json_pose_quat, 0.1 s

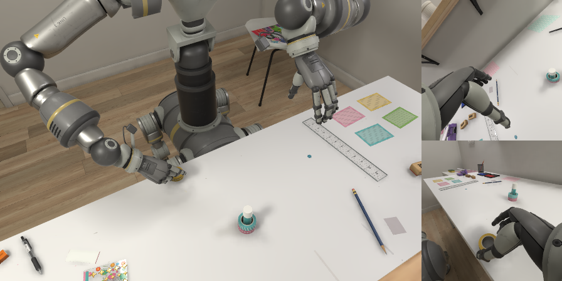R 407 -252 43, -29 57 -77, 89 46 0, 42, tips 13 2 105, 12 76 105, 5 37 62, -8 34 55, -18 33 50. L 597 26 283, 0 0 -100, -100 0 0, 81, tips 13 10 103, 18 -89 104, 3 -90 105, -11 -90 102, -24 -88 86. Camera 968 -379 711, -64 29 -71, 46 88 -6
{"right": {"position": [0.407, -0.252, 0.043], "rotation": [0.291, -0.486, -0.805, -0.178], "gripper": 0.042, "thumb": [0.013, 0.002, 0.105], "index": [0.012, 0.076, 0.105], "middle": [0.005, 0.037, 0.062], "ring": [-0.008, 0.034, 0.055], "little": [-0.018, 0.033, 0.050]}, "left": {"position": [0.597, 0.026, 0.283], "rotation": [0.000, 0.707, -0.707, 0.000], "gripper": 0.081, "thumb": [0.013, 0.010, 0.103], "index": [0.018, -0.089, 0.104], "middle": [0.003, -0.090, 0.105], "ring": [-0.011, -0.090, 0.102], "little": [-0.024, -0.088, 0.086]}}

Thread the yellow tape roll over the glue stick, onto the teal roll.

{"right": {"gripper": 0.041}}
